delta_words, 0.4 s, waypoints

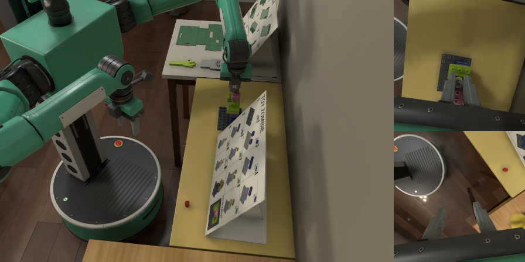R -207 782 704, 1 100 1, 80 0 -61, 51. L 142 914 1019, 3 98 20, 99 -1 -11, 15. Camera 1061, 0 75 66, 100 0 0

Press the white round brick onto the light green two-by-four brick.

R right 1 cw 1 L right 2 down 2 cw 1 close 14
